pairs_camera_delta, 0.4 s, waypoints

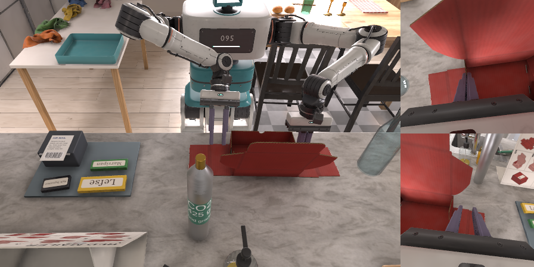R 58 26 909, -5 100 3, -100 -5 -2, 30. L 339 84 932, -1 86 51, -100 -1 -1, 2. Base. Camera 776, 2 -71 -70

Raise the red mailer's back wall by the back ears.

R: position x=-60 y=+2 z=+14 rotation rx=+20.6 ry=+0.0 rz=+2.4 grip=-30 | L: position x=-2 y=-6 z=+24 rotation rx=-18.1 ry=-0.3 rz=+0.3 grip=-2 | base forward=+0 left=+0 turn_left=+0.0
